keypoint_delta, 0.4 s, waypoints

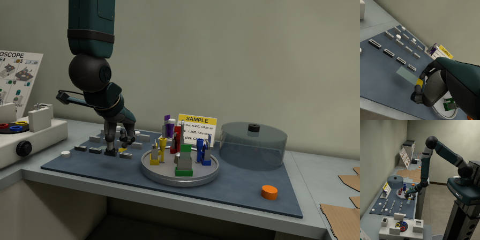R -132 257 610, 0 100 1, 42 -2 91, 11, tips 17 29 106, 18 64 108, 6 45 65. Base. Camera 313, 2 26 97, 100 -7 0

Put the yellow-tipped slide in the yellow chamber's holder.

R499490504509500504503500496t500502499i501496498m500500500 B500500500
